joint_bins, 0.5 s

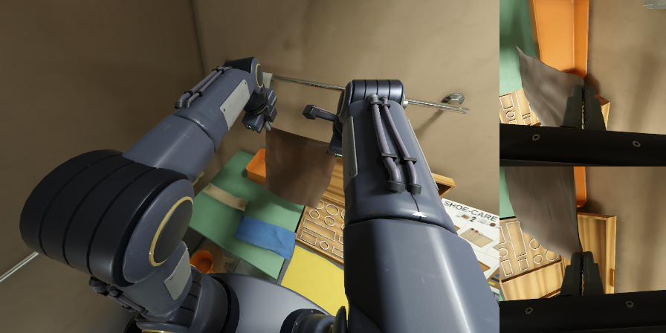R joints 83 -42 80 89 16 60 -80, 478 -120 443, 59 -12 -80, 78 -17 61, 2. L joints -78 30 -78 80 21 58 -110, 534 87 442, 56 -20 -80, 76 -26 60, 2. Torso joints 580. Base. Head 15 45. Camera 50 21 736, 68 18 -71, 26 -97 0

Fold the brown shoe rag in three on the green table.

155 119 154 107 136 140 136 7 159 133 140 115 132 137 121 8 128 128 128 128 128 128
